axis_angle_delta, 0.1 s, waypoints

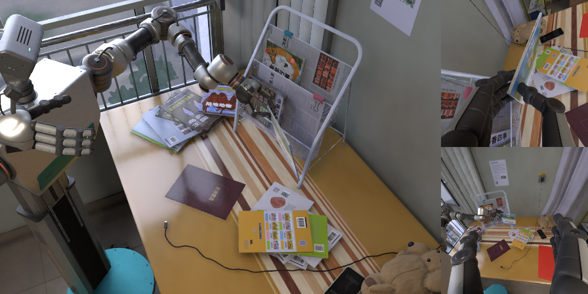R 420 -145 856, 50 81 -33, 85 -53 -3, 126, tips 0 -75 145, 23 74 147, 0 74 147, -23 74 147. L 607 502 419, 82 -1 -58, -39 -75 -53, 0, tips 0 13 142, 23 -2 147, 0 -4 146, -23 -4 146. Base. Camera 1005 -575 1444, -34 60 -72, 89 45 -4

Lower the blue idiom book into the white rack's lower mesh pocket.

right position: -0.1 0.0 0.0
left position: -2.6 5.7 2.6; rotation: -0.75 0.18 0.63 15.4; thumb: 0.0 -2.0 -0.9; index: 0.0 2.0 -1.2; middle: 0.0 1.7 -1.0; ring: 0.0 1.8 -1.1
base: 0.0 0.0 0.0
